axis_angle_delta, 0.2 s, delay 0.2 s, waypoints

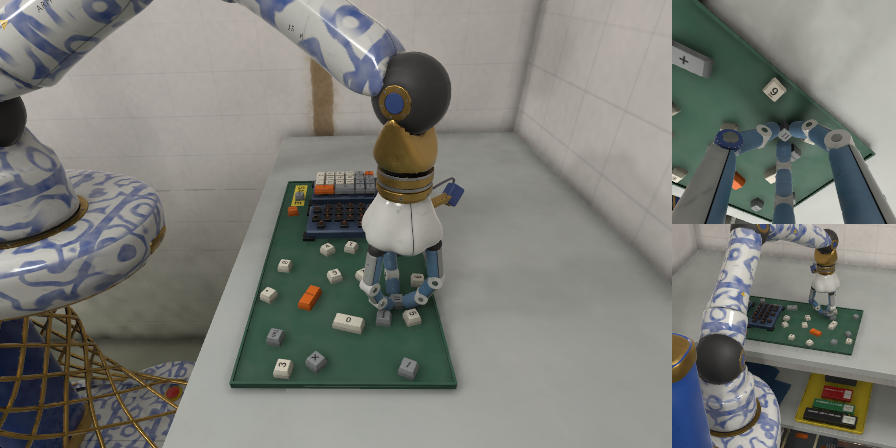R 610 -122 22, 0 -1 -100, 16 -99 1, 15, tips 0 -14 147, 14 8 147, -14 8 147. Base. Camera 554 -497 372, -4 84 -54, 100 3 -3

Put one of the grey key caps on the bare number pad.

position: 0.0 0.1 1.3; rotation: 0.63 -0.15 0.76 0.7; gripper: 0.1; thumb: 0.0 0.3 -0.1; index: -0.5 -0.2 -0.2; middle: 0.5 -0.3 -0.2
base: 0.0 0.0 0.0
